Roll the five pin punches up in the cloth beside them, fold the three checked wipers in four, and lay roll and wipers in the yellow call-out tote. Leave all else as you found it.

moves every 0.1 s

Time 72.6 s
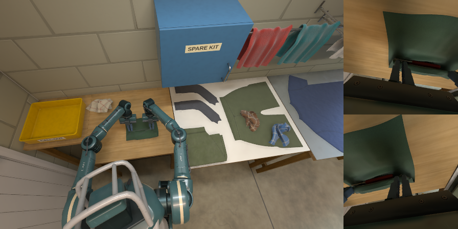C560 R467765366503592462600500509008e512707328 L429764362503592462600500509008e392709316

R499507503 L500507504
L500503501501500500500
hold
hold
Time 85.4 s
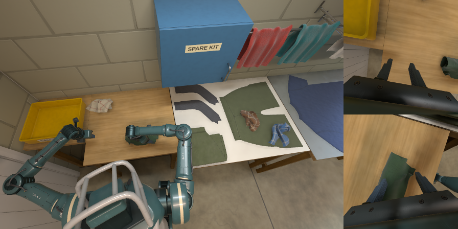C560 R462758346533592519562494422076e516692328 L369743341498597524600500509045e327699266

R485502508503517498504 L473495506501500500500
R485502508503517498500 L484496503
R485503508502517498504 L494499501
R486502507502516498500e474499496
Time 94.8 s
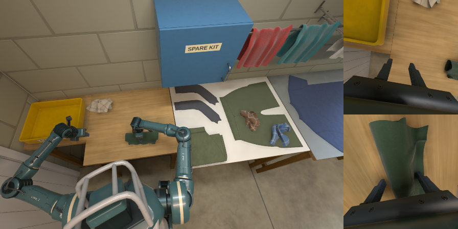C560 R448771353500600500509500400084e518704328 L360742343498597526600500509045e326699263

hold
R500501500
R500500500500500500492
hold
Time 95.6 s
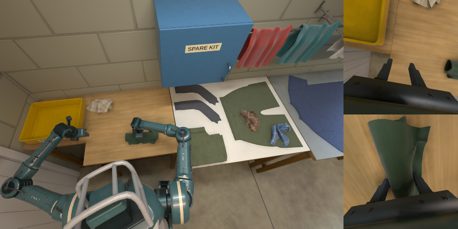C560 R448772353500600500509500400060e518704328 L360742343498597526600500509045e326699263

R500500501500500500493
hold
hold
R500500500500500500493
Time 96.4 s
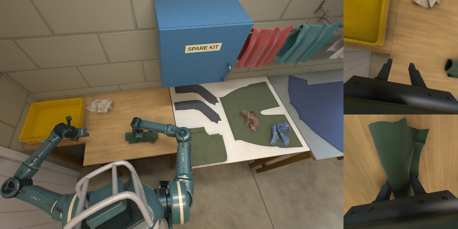C560 R448772353500600500510500400046e518704328 L360742343498597526600500509045e326699263

hold
hold
hold
hold
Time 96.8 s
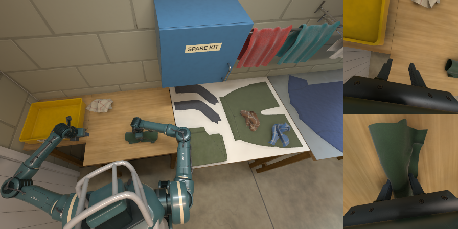C560 R448772353500600500510500400042e518704328 L360742343498597526600500509045e326699263

R500501500500500500490
hold
R501501499500501499490
R501501499500501499490
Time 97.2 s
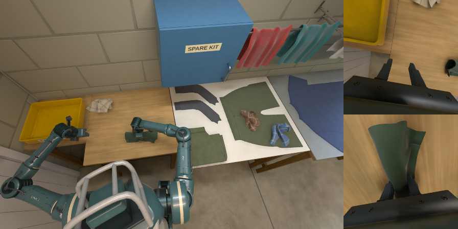C560 R448772353500600500509500400031e518704328 L360742343498597526600500509045e326699263

R500501499500500500490
R500502500500500500490
R500503500500500500490
R500502501500500500490
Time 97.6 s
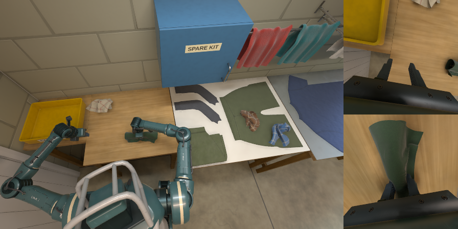C560 R448771353500600500509500400029e518704328 L360742343498597526600500509045e326699263

hold
hold
R500502501501500500500
hold
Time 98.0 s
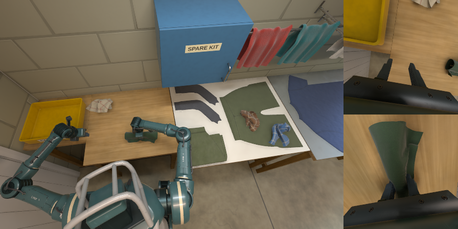C560 R448771353500600500509500400029e518704328 L360741343498597526600500509045e326699263

hold
R501501501
R501499501
R501497501
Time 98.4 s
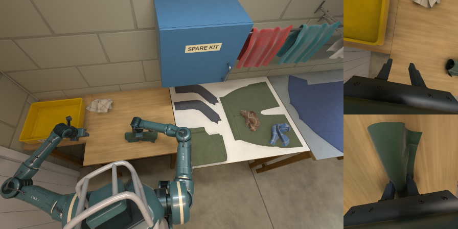C560 R448771353500600500509500400028e518704328 L360742343498597526600500509045e326699263

R500493500
R499486500
R499480500
R500477500
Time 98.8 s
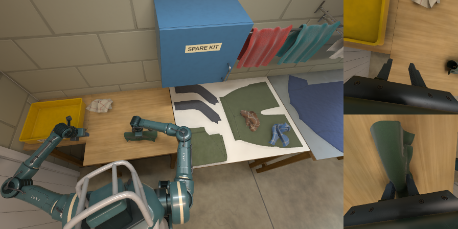C560 R448767353500600500509500400028e518701328 L360742343498597526600500509045e326699263

R500477500
R500478500
R500481500
R500489500
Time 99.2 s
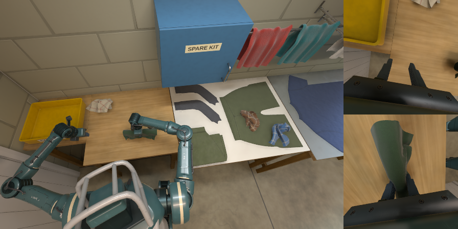C560 R448757353500600500509500400028e519697328 L360742343498597526600500509045e326699263

hold
hold
hold
hold
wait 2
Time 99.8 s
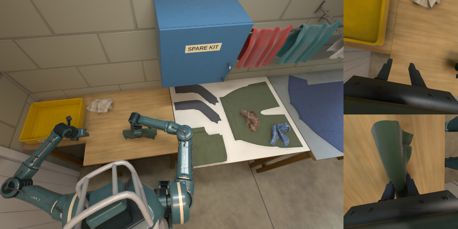C560 R448757353500600500509500400028e519697328 L360742343498597526600500509045e326699263

hold
hold
hold
hold
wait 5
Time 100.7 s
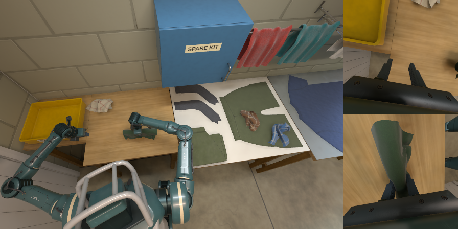C560 R448757353500600500509500400028e519697328 L360742343498597526600500509045e326699263

hold
hold
B501501500
B502503500
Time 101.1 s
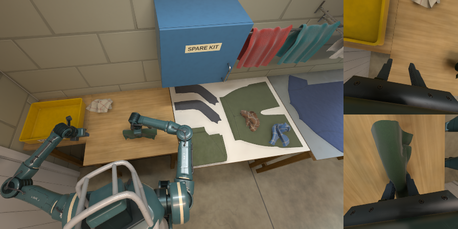C560 R448757353500600500509500400028e519697328 L360742343498597526600500509045e326699263

B503504500
B504505500
B504506500
B505507500
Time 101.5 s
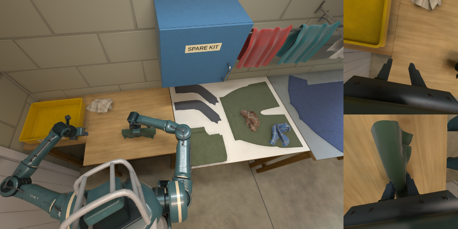C560 R446757355500600500509500400028e516697329 L357742345498597526600500509045e323699265

B505508499
B506508499
B506508500
B506508500
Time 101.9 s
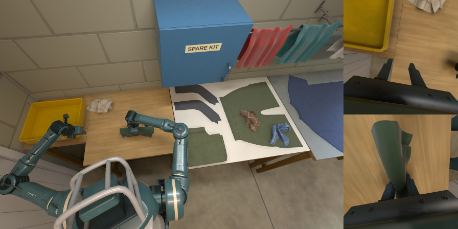C560 R442757357500600500509500400028e513697331 L354742347498597526600500509045e320699267

B506508500
B506508500
R500499500500500500494 B505508500
B505507499
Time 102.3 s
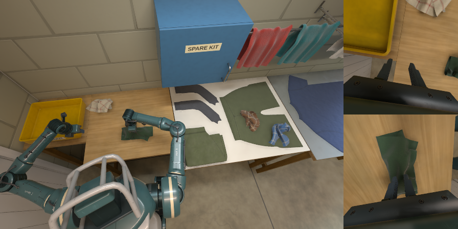C560 R438756359500600500509500400014e509696333 L350742349498597526600500509045e316699269

R500500500 B500500500
hold
hold
hold
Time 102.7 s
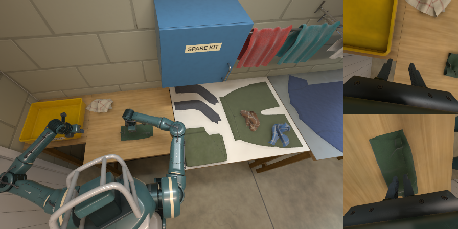C560 R439756359500600500509500400014e509696333 L351741349498597526600500509045e316699269

hold
hold
hold
hold
hold
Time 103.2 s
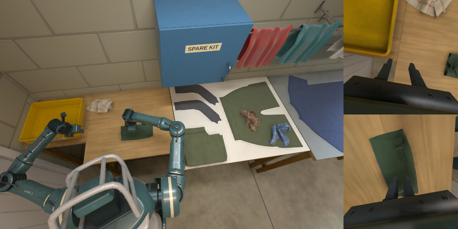C560 R438756359500600500509500400014e509696333 L350742349498597526600500509045e316699269

hold
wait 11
B504500500
B517500499
B533500498
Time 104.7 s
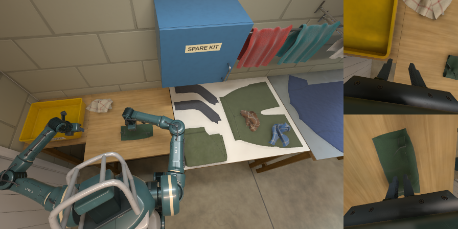C560 R438756363500600501509501400014e509696336 L350741353498596526600500509045e316699272

B543500497
B542500497
B533500498
B516500499
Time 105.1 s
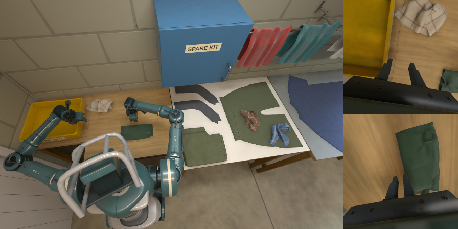C560 R437757381500600500508500400014e508696353 L349742372498597525600500508045e314699290

hold
hold
hold
hold
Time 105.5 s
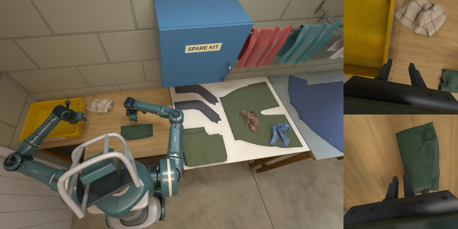C560 R437756380500600500508500400014e508696353 L349742371498597526600500508045e314699291

hold
hold
hold
hold
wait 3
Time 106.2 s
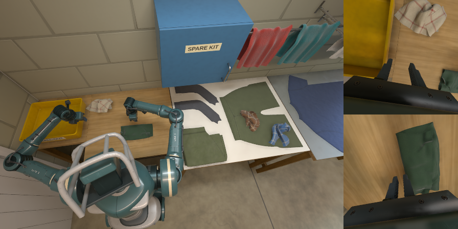C560 R437756380500600500508500400014e508696353 L349742371498597526600500508045e314699291

R505499496500493500500 L509502496499500500500
R510499492501485499503 L518503493
R513498491501483499500 L522503492498500500500
R513498490501483499500 L521504492498500500497
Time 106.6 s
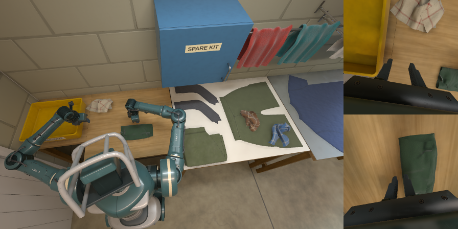C560 R440756377500600501522501403017e512696353 L354742369498597525600500508045e315699293

R512498490501483499500 L521505492498500500500
R512499491501483499504 L521504492498500500500
R512499491500483499500 L521504492498500500500
R513498490500483499500 L522504491498500500500
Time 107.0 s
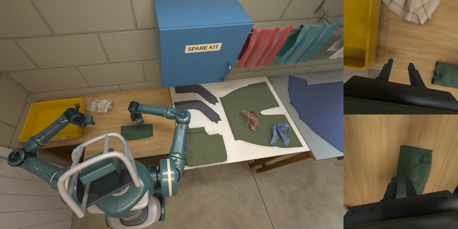C560 R446755373501600503550502413021e518695352 L365744365498598521600500508042e316699297

R512498490501483499500 L521504491498500499500
R512498491501482499503 L521504492498500499497
R512498491501483499500 L521504492498500500500
R512498491501483499500 L522504492498500500500
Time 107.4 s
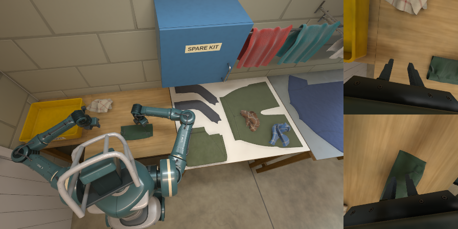C560 R452754368502600504571502429024e524695350 L374746361499598518600500509039e318700301

R512498491500483500500 L521503492498500500500e506497512
R512498491500483499503 L521504492498500500500e507497513
R512499491501483499500 L521504492498500500500e508497513
R512499491501483499500 L521504492498500500497e507501513
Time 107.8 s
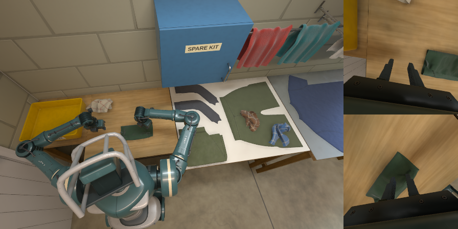C560 R457754364501600506587502450027e530695348 L384748357498599515600500509039e322699307

R513498490501483499500 L521503492498500499500e508501513
R512498490501483499504 L522504492
R512499490500483499500 L522505492498500500500
R512498491500483499500 L521504492498500500500
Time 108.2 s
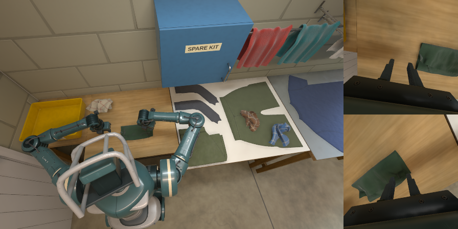C560 R462753360501600507597501475031e536694345 L393750353499599513600500509036e326699313

R512498491501483499500 L521503492498500500500
R512499491501483499503 L521503492498500500500
R512499491501483499500 L521504492498500500497
R511498491501484499500 L520504492498500499497
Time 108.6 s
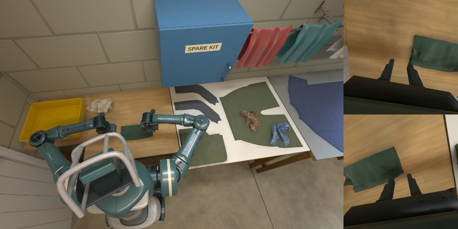C560 R467752356500600508600501497034e542694342 L401751350499599510600500509036e332700320

R507499494500490499500 L512502495
L504501499
hold
hold
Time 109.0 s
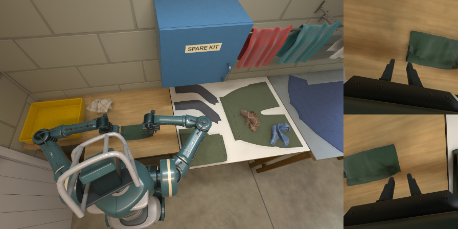C560 R469752354500600509600500510034e544694341 L406752348500600509600500509033e334700322

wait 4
R500500499
hold
hold
hold
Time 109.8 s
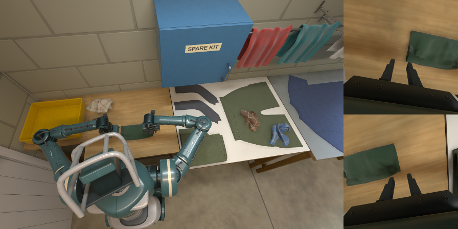C560 R469752354500600509600500510034e544694341 L406752348500600509600500509033e334700322

R494506502500500500503 L505507506500500500506
R488513504500500500505 L510514512500500500511
R486517505 L511517514
R487516504500500500503 L511517514500500500504e513504511
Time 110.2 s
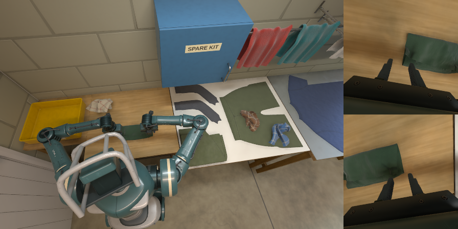C560 R465757355500600508600499510039e540696344 L409757352500600508600500509044e337703325

R486516504e488504507 L512517514
R487516504 L511516513
R492512503 L506513508
R497510500 L502510502
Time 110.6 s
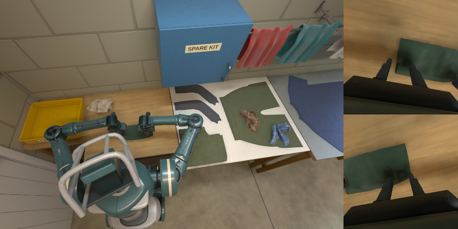C560 R461763357500600508600499510042e535699346 L413763357499600508600500509048e342705329

R500509500 L501509499
R500509500 L500509500
R500509500 L500509501
R500509500 L500508500
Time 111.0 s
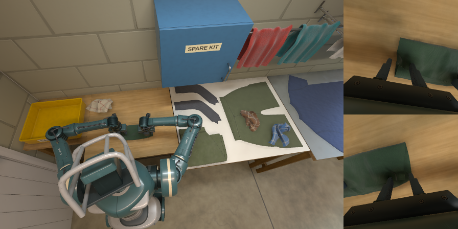C560 R460767357500600509600499510042e535701347 L414768357499600509600500509048e342708329

L500505500
hold
hold
hold
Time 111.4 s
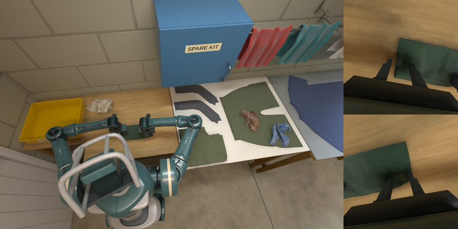C560 R460769357500600509600499510042e534701347 L414768357500600509600499509048e342708329

R500502502
R500503504500500500493 L500501500500500501492
R499502503 L501501500
R498501501500500501487 L502501500500500501486
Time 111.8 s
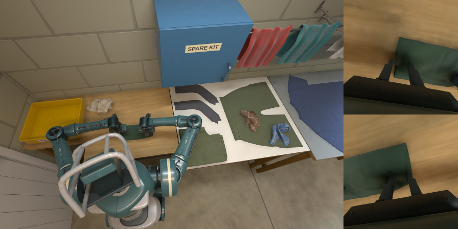C560 R460769358500600509600500510031e534702347 L414768357500600509600499509036e342708329

R498500500 L503501500
R498500500500500500492 L503501500500499500490
R498500500 L503501500
R498500500500500500493 L503501501500500501490
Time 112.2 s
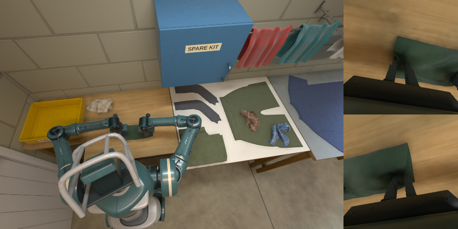C560 R459769358499600509600500510020e534702347 L415768357500600509600499509021e343708330

R498500500 L504501501500500501490
R498500500500500500496 L503501500500500500495
R498500500 L502501500
R498500500500500500495 L502501500499500500495
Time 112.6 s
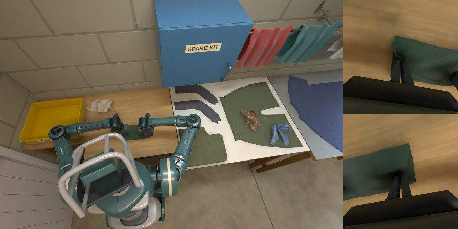C560 R458769358499600509600500510003e533702347 L417768358500600509600499509002e345708331

L502501500
R499500500 L501501500
L501501500
hold
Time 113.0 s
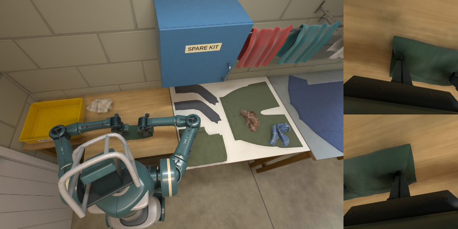C560 R458769358499600509600500510002e533702348 L418768358500600508600500509001e345708331

hold
hold
R500495502 L499497502
R499490504 L499492504
R499488504 L500489505
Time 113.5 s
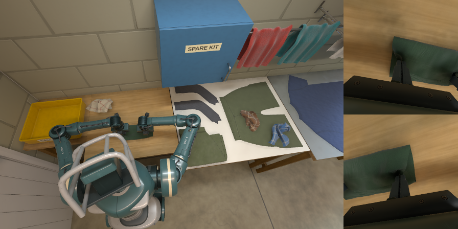C560 R458767359499600509600500510002e533701347 L417767358500600508600500509001e345708331

R500489504 L500489504e501491501
R500488505 L499489504
R500489504 L499490505
R500494502
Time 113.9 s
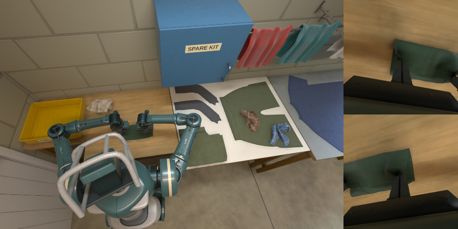C560 R458762360499600509600500510002e533698347 L417762360500600508600500509001e346704332

R500498501
hold
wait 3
L500500499
hold
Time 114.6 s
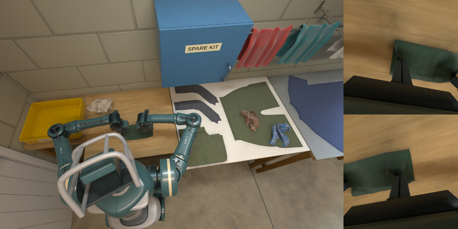C560 R458762361499600509600500510002e533698347 L417762360500600508600500509001e346704332

hold
hold
R499488516 L498493513
R498478531 L496487525
R498480532498500500500 L496488527498500500500
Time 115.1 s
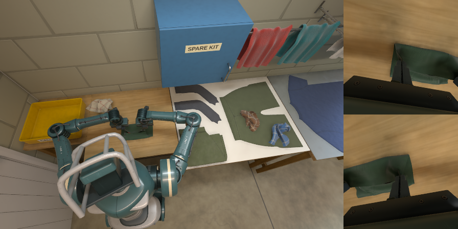C560 R457757367499600509600500509002e531696348 L416759366500600508600500509001e347703332

R499488528496500499500 L496491523496500500500
R498495528495500499500 L496495523495500500500
R498500528494500500500 L497500523495500499500
R499506527 L497505522496500499500
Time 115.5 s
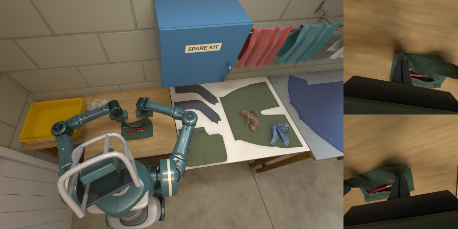C560 R457754380500600501600500509002e526696350 L415757376500600501600500509001e351703335

R499510526 L496508522
R499514524 L496511520
R499516521 L497514517
R500511512 L498509510
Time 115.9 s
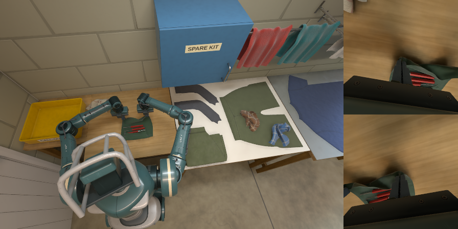C560 R457759390500600500600500509002e521700351 L413762385500600499600500509001e355705337

hold
R500500500
L500500500
Le501496501
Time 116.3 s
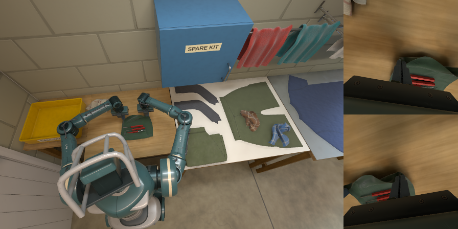C560 R457760391500600500600500509002e520700352 L413762386500600500600500509001e355706337

hold
hold
hold
hold
R499506506503500500500 L500505504503500501500
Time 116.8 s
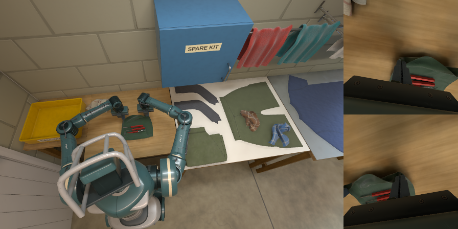C560 R457760391500600500600500509002e520700352 L413762386500600500600500509001e355705337

R499512512506500500500 L499510510506500501500
R499515514506500501500 L499513512507500500500
R499514514507500501500 L499511513507500500500
R502509515506500501500 L502507514506500501500
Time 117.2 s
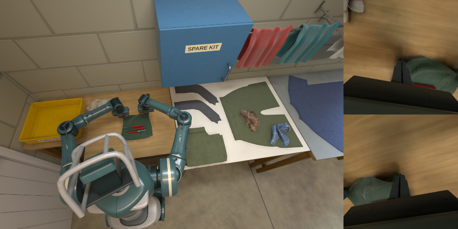C560 R456766397499600509600500509002e520702352 L413767391500600509600500509001e355707337

R506504517505500500500 L506503516505500501500
R508501518505500500500 L508501517505500501500
R508500518505500501500 L508500518505500500500
R508501518505500501500 L507500518505500500500
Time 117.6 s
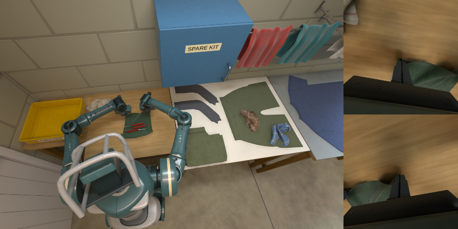C560 R459767404498599516600500510002e520703352 L416768398499599517600500509001e360707339

R508501518505500500500 L507501518505500500500
R508501518505500500500 L507501518505500501500
R507501518505500500500 L508500517504500501500
R508501518505500500500 L508500517505500500500
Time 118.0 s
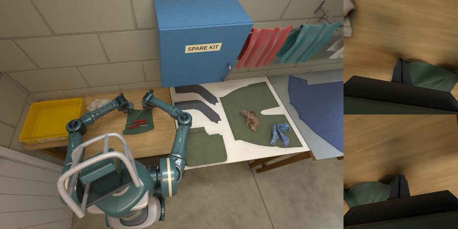C560 R462768412498597523600500510002e521704352 L419768406498597523600500509001e366708341

R507500517505500501500 L507501517505500500500
R508500518505501501500 L507501518505500501500
R508501518505500500500 L508500518505500501500e517497505
R507501517505500500500 L508500517505500500500
